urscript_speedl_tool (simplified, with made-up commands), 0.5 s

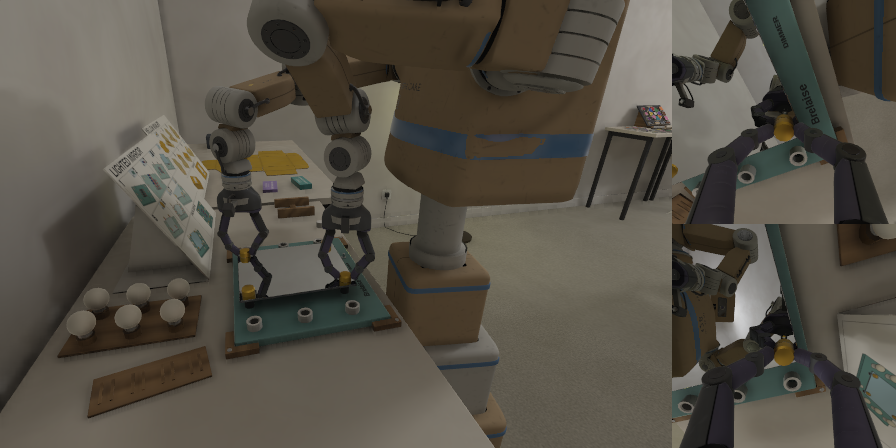R -203 363 701, 0 100 0, -100 0 4, 19, tips 0 -18 146, 0 17 146. L 22 363 604, 0 100 0, 99 0 -11, 19, tips 0 18 146, 0 -17 146. Base. Camera 425, 0 39 92, 100 -1 0

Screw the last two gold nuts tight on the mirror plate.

right: speedl(in_tool([-0.001, 0.000, 0.001, -0.01, 0.00, 0.01]), a=5)
right: rq_move(207)
right: set_thumb([0.000, -0.034, 0.012])
right: set_index([0.000, 0.050, 0.020])
left: speedl(in_tool([0.000, 0.000, 0.000, 0.00, 0.00, 0.01]), a=5)
left: rq_move(207)
left: set_thumb([0.000, 0.039, 0.014])
left: set_index([0.000, -0.049, 0.020])
set_base([0.000, 0.000, 0.000])
